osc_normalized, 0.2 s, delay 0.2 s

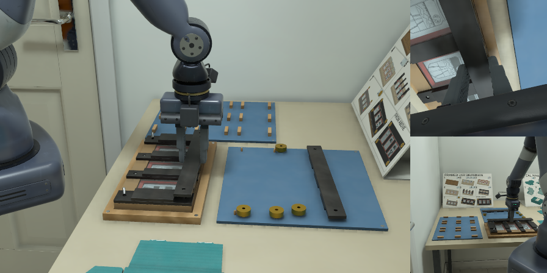R 391 -166 48, -1 1 -100, 80 -59 -1, 29. Base. Camera -37 -962 480, 46 80 -40, 86 -50 -2

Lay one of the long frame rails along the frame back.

[0.004, 0.003, -0.022, 0.000, 0.000, 0.000, 0.57, 0.000, 0.000, 0.000]
